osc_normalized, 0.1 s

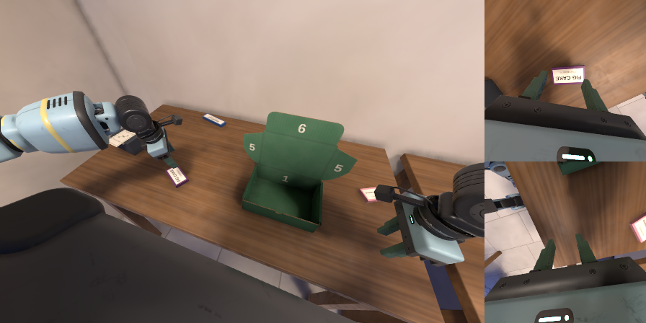R 392 -246 144, 1 2 -100, 100 -4 0, 40. L 469 405 116, 23 -2 -97, -74 -66 -16, 66. Base. Head 20 48. Camera 173 27 542, 63 23 -74, 34 -94 0

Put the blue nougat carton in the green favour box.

[-0.002, -0.002, -0.004, 0.006, -0.003, 0.009, 0.26, -0.009, 0.142, -0.001, 0.032, 0.013, -0.100, -0.21, 0.000, 0.000, 0.000, 0.000, 0.000]
